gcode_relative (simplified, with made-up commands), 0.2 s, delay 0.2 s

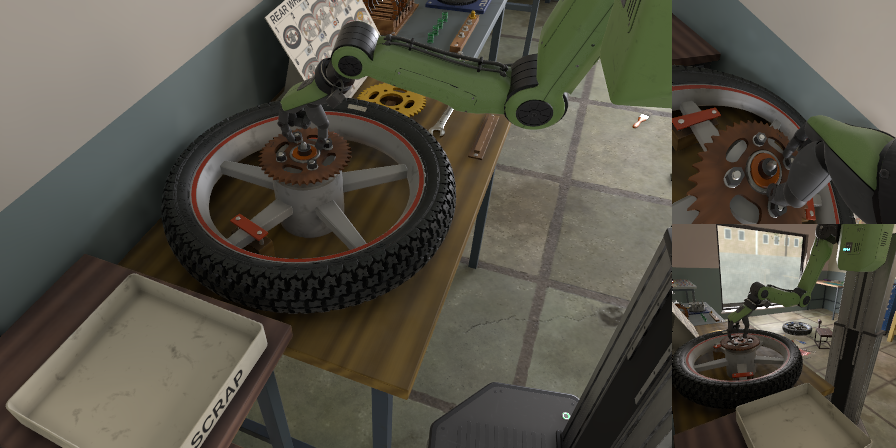R 541 -257 176, -1 -8 -100, 98 -20 0, 26, tips 18 21 124, 15 81 125, 6 43 74, -10 40 66. Base. Camera 273 549 777, 19 -69 -70, -98 -21 -6

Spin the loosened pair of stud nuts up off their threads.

G91 G1 X-6.1 Y-9.6 Z-0.3 A-1.4 B0.2 C-0.1 S32.7
M100 (thumb) -2.7 0.3 -0.3
M100 (index) -0.5 -1.3 0.2
